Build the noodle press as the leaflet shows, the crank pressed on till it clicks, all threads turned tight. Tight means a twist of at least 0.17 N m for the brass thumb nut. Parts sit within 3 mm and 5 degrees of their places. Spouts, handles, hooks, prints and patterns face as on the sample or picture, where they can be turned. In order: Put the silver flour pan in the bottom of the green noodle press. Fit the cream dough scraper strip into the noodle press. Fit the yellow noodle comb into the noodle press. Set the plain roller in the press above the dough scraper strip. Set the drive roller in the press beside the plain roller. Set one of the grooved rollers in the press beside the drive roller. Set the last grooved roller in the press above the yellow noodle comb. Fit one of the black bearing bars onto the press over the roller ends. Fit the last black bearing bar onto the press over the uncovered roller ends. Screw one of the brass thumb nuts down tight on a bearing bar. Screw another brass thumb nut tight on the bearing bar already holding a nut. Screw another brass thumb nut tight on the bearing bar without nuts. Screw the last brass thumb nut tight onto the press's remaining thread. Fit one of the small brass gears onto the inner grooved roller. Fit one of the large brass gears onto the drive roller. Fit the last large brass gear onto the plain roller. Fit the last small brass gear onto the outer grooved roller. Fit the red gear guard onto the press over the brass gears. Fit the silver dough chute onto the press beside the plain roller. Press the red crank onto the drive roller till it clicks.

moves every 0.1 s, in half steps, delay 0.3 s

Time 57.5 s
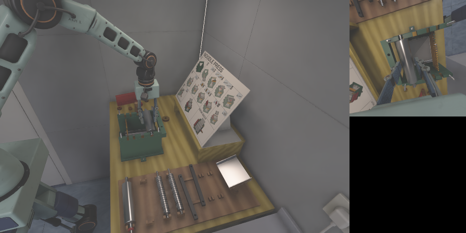C538 R476635419500600499404500471046e425517367

R494490433501432503500
R492492428500424504500
R493492426500420504500
R493492426501420505500
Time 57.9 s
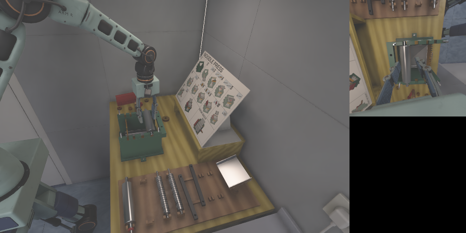C538 R475629410499600499418499442051e424511357

R494494424501420505500
R494498424501420505500
R493502426501420505500
R493510426501418505500
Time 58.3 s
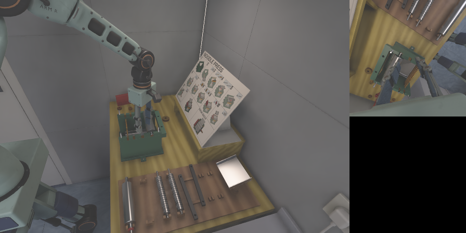C538 R473627393496600499465497406051e423506345

R493518426504418505500
R493526426506420506500
R493532426504420505500
R493538426504420505500
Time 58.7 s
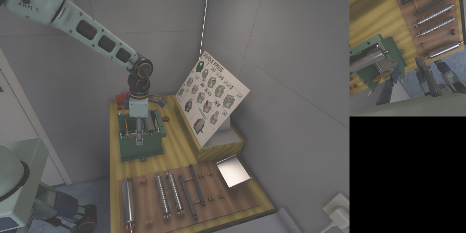C538 R472628377494600497526499403051e422504336

R493544426506420506500
R494550424506420506500
R493552426506420506500
R492550428506420506500
